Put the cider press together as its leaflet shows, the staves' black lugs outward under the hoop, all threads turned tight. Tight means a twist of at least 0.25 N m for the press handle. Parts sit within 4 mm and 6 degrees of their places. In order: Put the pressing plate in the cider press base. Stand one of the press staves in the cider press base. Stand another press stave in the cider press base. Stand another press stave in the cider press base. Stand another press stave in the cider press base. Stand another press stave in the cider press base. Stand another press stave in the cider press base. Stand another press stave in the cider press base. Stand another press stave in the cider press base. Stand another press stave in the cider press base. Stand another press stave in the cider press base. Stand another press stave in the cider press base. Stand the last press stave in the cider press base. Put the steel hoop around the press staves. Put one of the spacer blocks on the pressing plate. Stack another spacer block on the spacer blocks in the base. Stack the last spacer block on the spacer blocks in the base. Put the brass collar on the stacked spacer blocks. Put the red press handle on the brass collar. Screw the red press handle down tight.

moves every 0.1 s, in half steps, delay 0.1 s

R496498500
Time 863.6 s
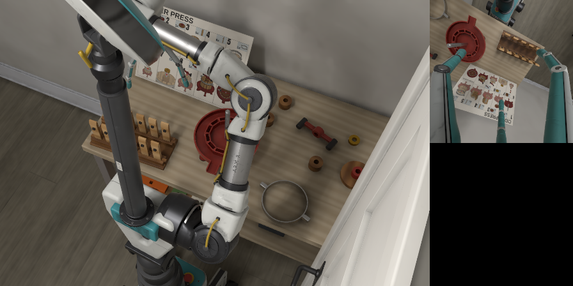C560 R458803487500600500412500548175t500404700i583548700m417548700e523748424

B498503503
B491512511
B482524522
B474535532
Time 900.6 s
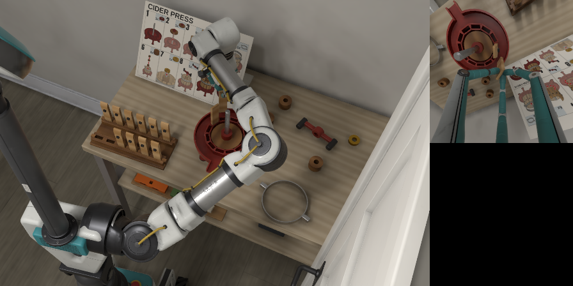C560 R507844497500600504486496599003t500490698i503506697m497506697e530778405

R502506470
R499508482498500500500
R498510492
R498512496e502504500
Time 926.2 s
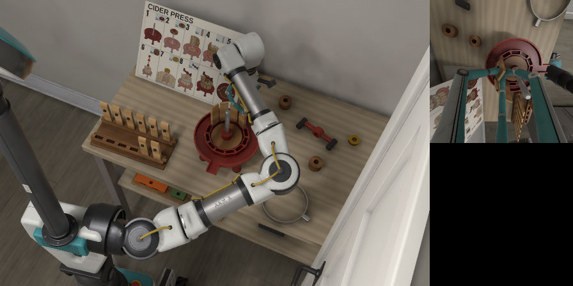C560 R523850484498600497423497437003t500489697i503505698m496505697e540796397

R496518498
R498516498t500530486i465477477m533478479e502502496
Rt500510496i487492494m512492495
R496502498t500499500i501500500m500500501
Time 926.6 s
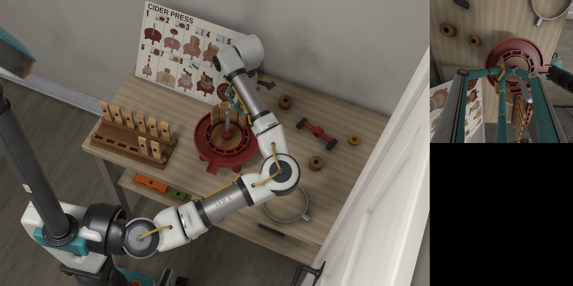C560 R523853484498600497423497437003t500489697i503505698m496505697e541797397

Rt500499500i501500500m499501500
R496500498t500499500i501501500m499501500
Rt500499499i501500499m499500499
Rt500496500i505502500m495502500
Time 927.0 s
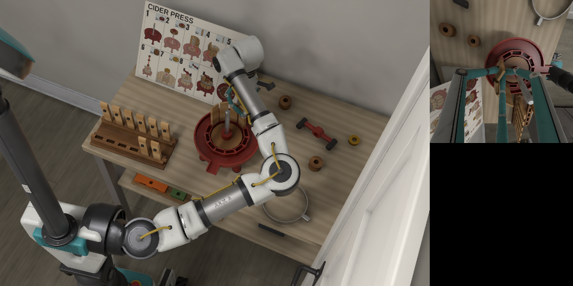C560 R522853484498600497423497437008t500486698i505507699m494507697e541797397

Rt500493501i509503500m492502501
Rt500494502i509502501m492502502
Rt500498502m495501502
Rt500502501i503500501m497501501
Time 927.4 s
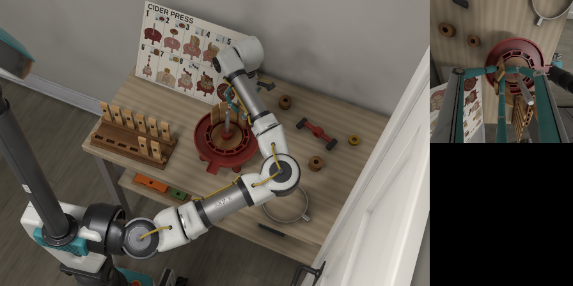C560 R522853484498600497423497437023t500479699i514510699m487509698e541797397

R496496498t500502500
hold
hold
R496492498
R496474498
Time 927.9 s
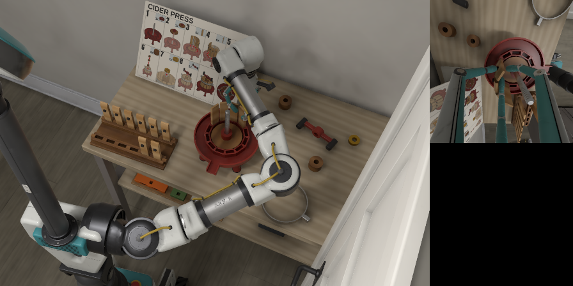C560 R522853484498600497423497437025t500481699i516510700m484510699e541797397

R496448498500504500500
R496416498500526500500
R492398496500552500500
R472400492500576498500e484454503
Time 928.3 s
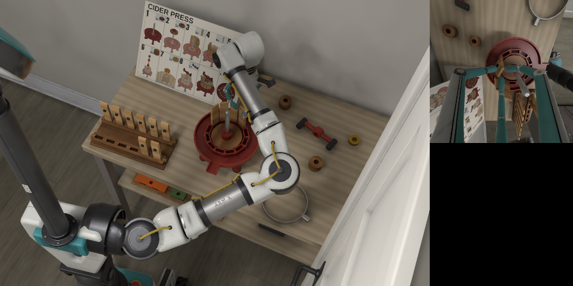C560 R522846484498600498420497440025t500481699i516510700m484510699e540794397

R447416487500590498500
R413446479500596498500
R387474473500598500500
R371494471500598500500e490472497
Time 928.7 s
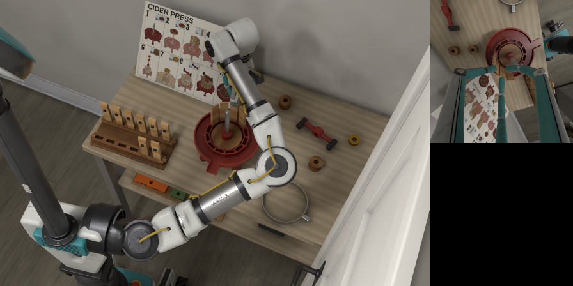C560 R515832482498600499401498483025t500481699i516510700m484510699e537787398

R365504470500600500500t500499500i501501500m498500500
R363514470500600500500
R365524470500600500500m499500500
R371536471500600500500e479472517
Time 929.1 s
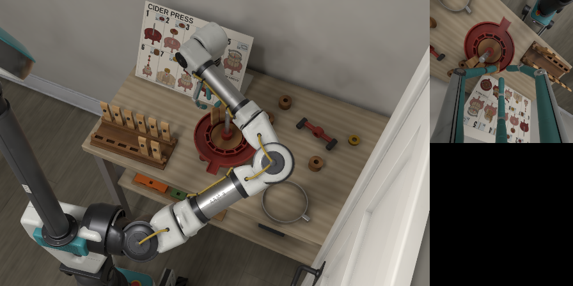C560 R493832478499600501408499540027t500480699i517510700m482510699e535782398

R373546471498600502500e475470521
R373552471498600502500e472472526
R373556471500600502500e466472534
R375558471500598502500e458468540
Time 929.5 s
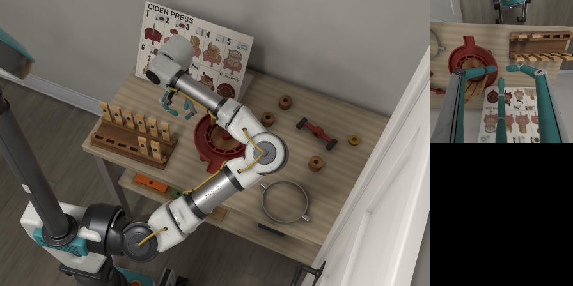C560 R472840473500600501445499584028t500480699i517510700m482510699e530776402

R377558473500598500500e454466541
R389558474500592502500e452468541
R401556478500584502500
R421552481500572502500
